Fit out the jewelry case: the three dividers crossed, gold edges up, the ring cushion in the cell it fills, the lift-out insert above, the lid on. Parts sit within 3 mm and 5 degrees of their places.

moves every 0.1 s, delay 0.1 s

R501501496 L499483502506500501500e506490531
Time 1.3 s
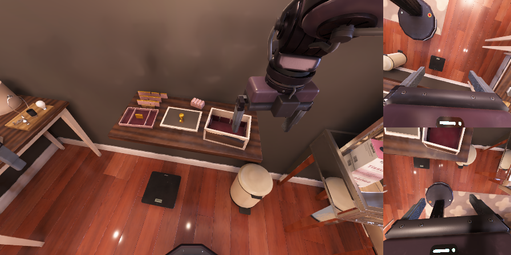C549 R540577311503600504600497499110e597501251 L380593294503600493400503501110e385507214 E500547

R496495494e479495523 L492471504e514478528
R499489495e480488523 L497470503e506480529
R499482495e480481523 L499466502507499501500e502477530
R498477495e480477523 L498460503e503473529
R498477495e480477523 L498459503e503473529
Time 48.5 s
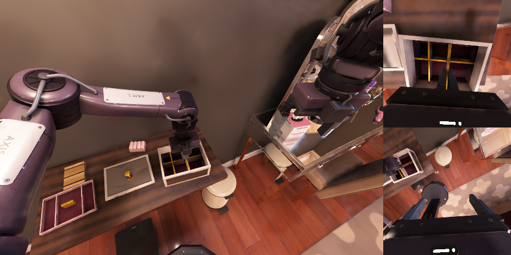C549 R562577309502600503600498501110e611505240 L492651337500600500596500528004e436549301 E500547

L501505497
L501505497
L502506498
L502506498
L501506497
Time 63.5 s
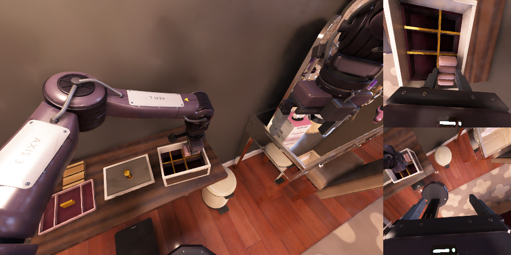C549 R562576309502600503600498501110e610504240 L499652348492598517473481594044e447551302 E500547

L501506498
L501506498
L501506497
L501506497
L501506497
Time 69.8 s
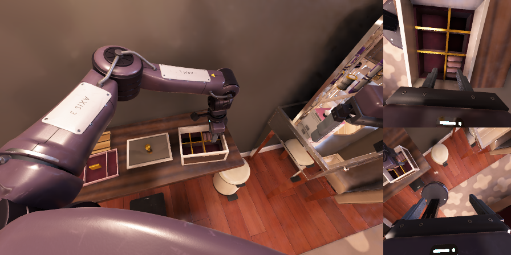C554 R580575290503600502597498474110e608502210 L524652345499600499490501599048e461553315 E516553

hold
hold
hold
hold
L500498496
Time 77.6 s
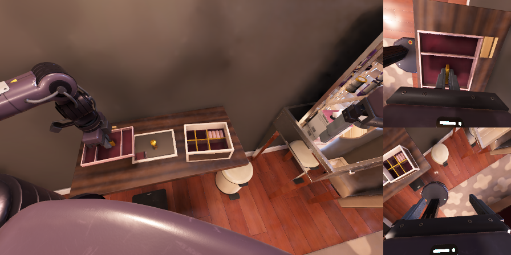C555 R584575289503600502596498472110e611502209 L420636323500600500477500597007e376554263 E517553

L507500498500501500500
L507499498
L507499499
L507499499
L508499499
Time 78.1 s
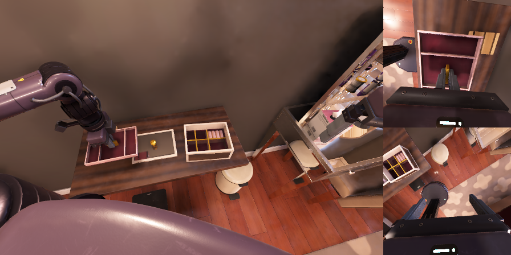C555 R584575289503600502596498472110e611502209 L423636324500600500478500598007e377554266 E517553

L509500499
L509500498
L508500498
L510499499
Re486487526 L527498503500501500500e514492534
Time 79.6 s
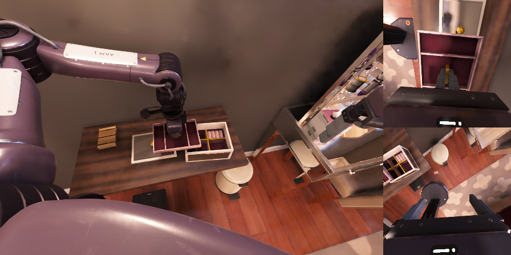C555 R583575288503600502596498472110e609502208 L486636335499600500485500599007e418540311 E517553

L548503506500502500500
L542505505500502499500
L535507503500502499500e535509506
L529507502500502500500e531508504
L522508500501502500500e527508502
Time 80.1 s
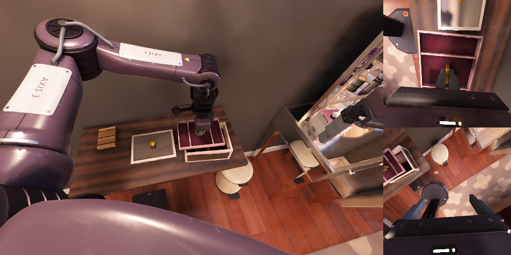C555 R582576288503600502596498472110e608502208 L508639339500600500489500599007e441543317 E517553

L516508499501502500500e519509501
L511506499
L506504498
hold
hold
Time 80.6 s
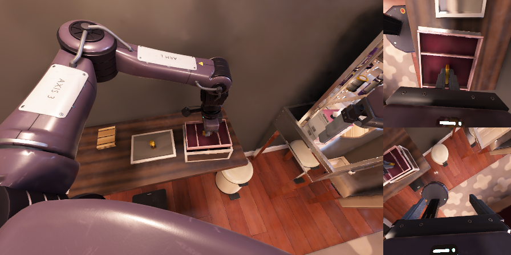C555 R582575288503600502596498472110e608502208 L514642340500600501491499600007e449544318 E517553

L501501497
hold
hold
hold
L500501496
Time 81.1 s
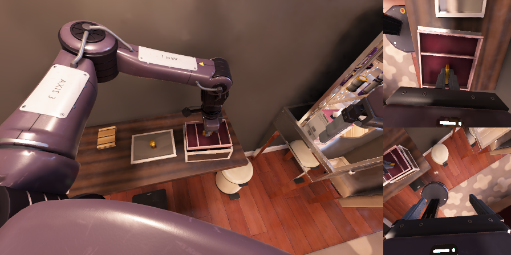C555 R582575288503600502596498472110e608502208 L515642340500600500491499600007e450544318 E517553

L500502496
L500504496
L500505496
L500505497
L501505497
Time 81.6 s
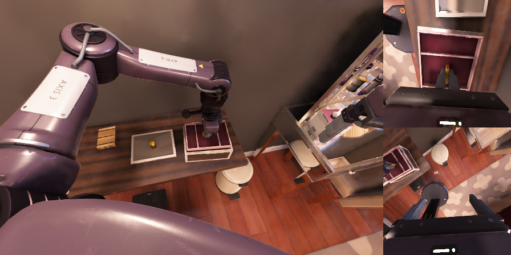C555 R582575288503600502596498472110e608502208 L514644339500600500491500600007e449545318 E517553

L501505497
L501506497
L501506497
L501505497
L501505497
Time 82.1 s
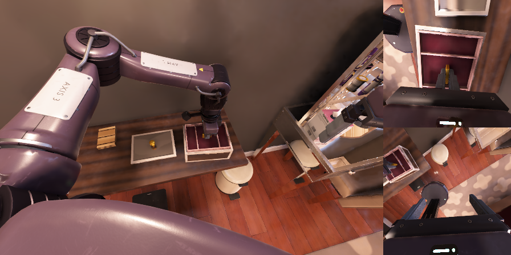C555 R582575288503600502596498472110e608502208 L514647339500600500491500600007e450546318 E517553

L500506497
L500506497
L500505497
L501505497
L501505497
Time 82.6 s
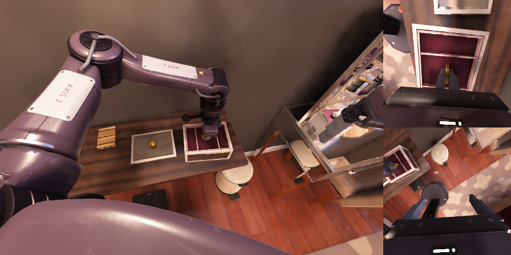C555 R582575288503600502596498472110e608502208 L514649339500600500491499600007e450548318 E517553

L501506497
L501506497
L500505497
L500505497
L500505497
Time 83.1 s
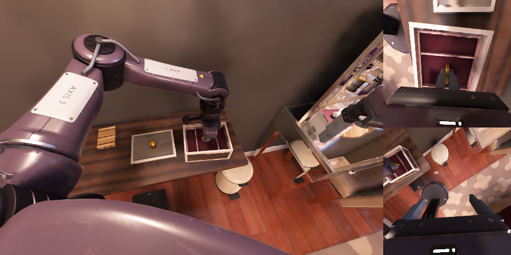C555 R582575288503600502596498472110e608502208 L514652339500600500491500600007e451550318 E517553

L501505497
L501505497
L500505497
L500504497
hold
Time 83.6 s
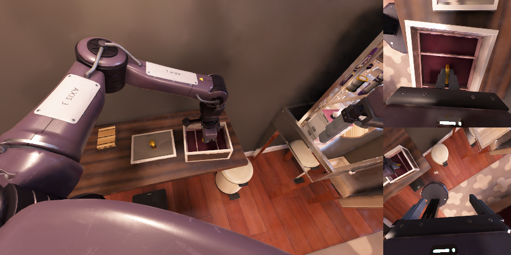C555 R582575288503600502596498472110e608502208 L514655340500600500491500600007e451551318 E517553

hold
L501502497500501500540
L501502497500501500540
L501502497500500500540
L501502497500500500540
L501502497500500500540
L500500498500500501527
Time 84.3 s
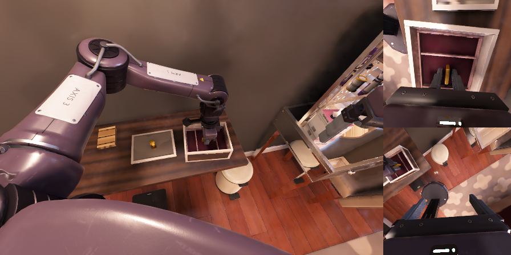C555 R582575288503600502596498472110e608502208 L515655340500600500492500600030e452552318 E517553

hold
hold
L500498496
L500494497
L500487497
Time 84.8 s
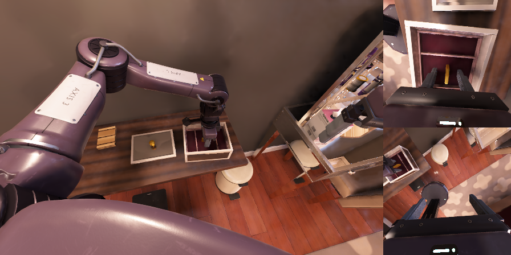C555 R582575288503600502596498472110e608502208 L514655339499600500492500600050e452551318 E517553

L500479497
L498472497500499500500
L493467497e490485499
L487469496500499500500e486484498
L481478497500499500500e483484497
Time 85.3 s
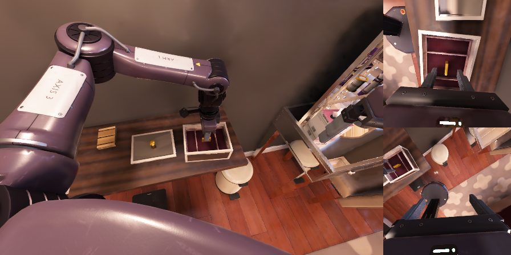C555 R582575288503600502596498472110e608502208 L512640340500600501491499600050e447545318 E517553

L474487497499498500500e480488497
L469494497499498500500
L463502496500498501500
L456508496500498501500
L452511496
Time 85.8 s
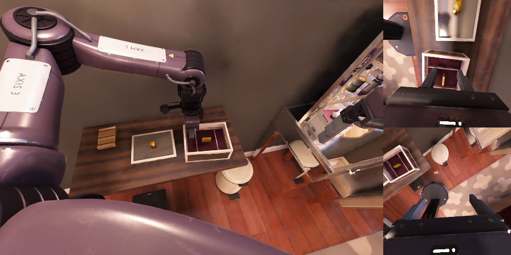C555 R582575288503600502596498472110e609502208 L495637339500600501488499599050e433538315 E517553

L450515496499498500500
L450518497
L454519497500498500500
L460519496
L466520497500498501500
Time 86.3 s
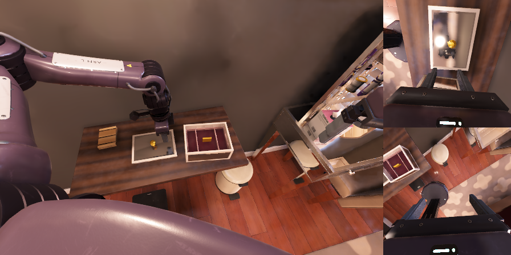C555 R583575289503600502596498472110e610502208 L469645339501600500484500599050e411543308 E517553

L473519497
L479516497500498501500
L485511498
L490507498e499511500
L495504497e500511501
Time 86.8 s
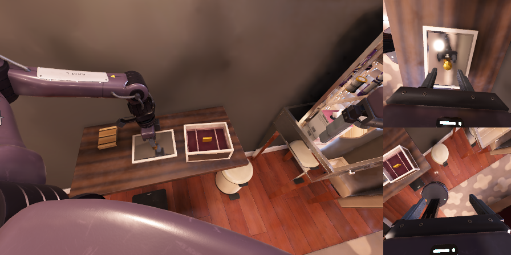C555 R583575289503600502596498472110e610502209 L456654339500600500482500598050e401547302 E517553

L499502497e504507504
hold
L501500497500499500500
hold
hold
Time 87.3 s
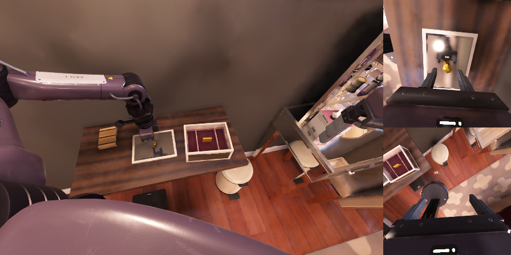C555 R583575289503600502596498472110e610502209 L454655339500600500481500598050e400550301 E517553

L502502498
L502505498
L501510497
L501515497
L501516497
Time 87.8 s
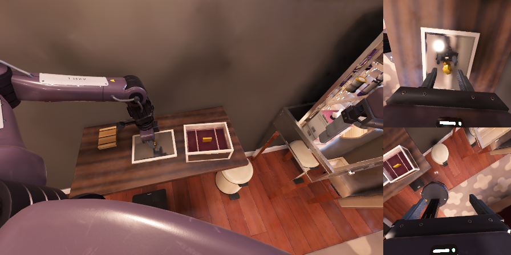C555 R583575289503600502596498472110e610502209 L455658339500600500481500598050e400551302 E517553

L501515497
L501511497
L501508497
hold
hold
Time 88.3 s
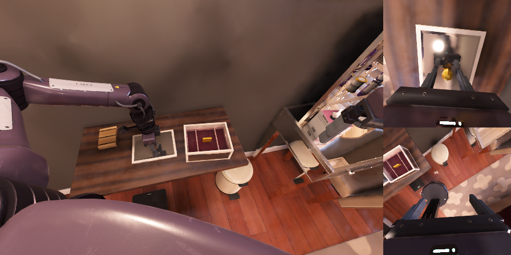C555 R583575289503600502596498472110e610502209 L455664339500600500481500598050e402553303 E517553

hold
L500500498499500500460
L500500498499500500460
L501500497500500500460
L501500497500500500460
L501500497500500500470
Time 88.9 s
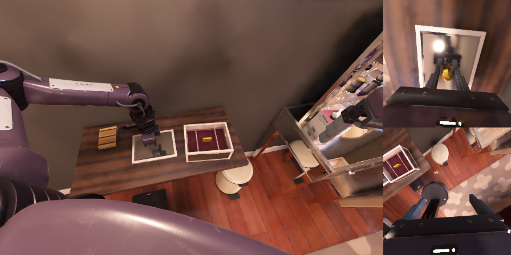C555 R583575289503600502596498472110e610502209 L455664339500600500481500598030e402553303 E517553

hold
L501498497
L501494497
L502485498
L502476498
L505465498e504488502
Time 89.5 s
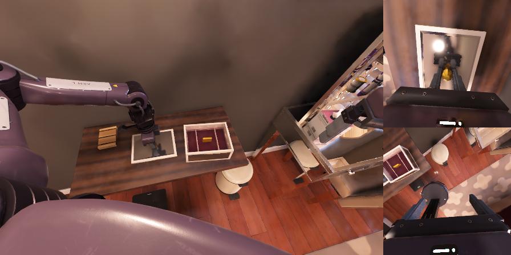C555 R583575289503600502596498472110e610502208 L455661339500600500482500598026e401553302 E517553

L510459497
L516457498500501501500
L521460498500502501500
L528468498
L534477498499502500500
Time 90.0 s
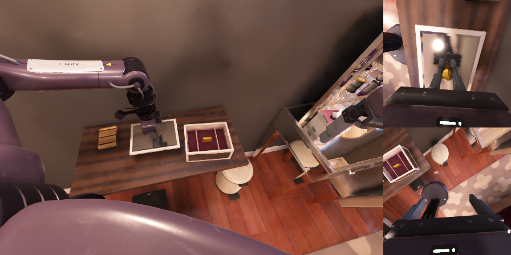C555 R583575289503600502596498472110e611502209 L460640340500600500483500599026e402545302 E517553

L540486498e532488519
L545494498500502500500e541488521
L550497499e545494521
L553499498500501500500e544501519
L552501497500502499500e545506516
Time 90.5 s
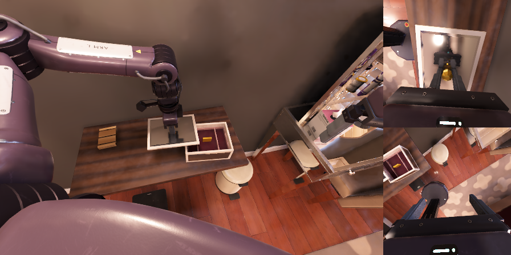C555 R583575289503600502596498472110e610502208 L482633340499600500486500599026e419537311 E517553

L548502497e543509513
L542503497500501500500e540509510
L536505497500502500500e536509507
L530507497e531512505
L525508497500502500500e526511503
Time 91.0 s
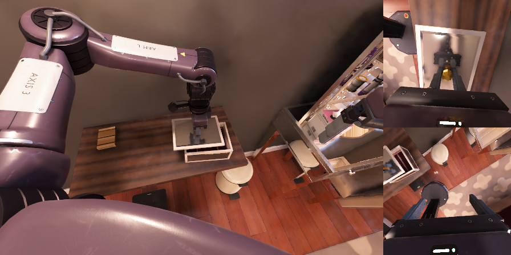C555 R582575288503600502596498472110e608502208 L505635339499600499489500599026e440539316 E517553

L519507497
L513506497
L508505497
L504503497
L501501497500501500500
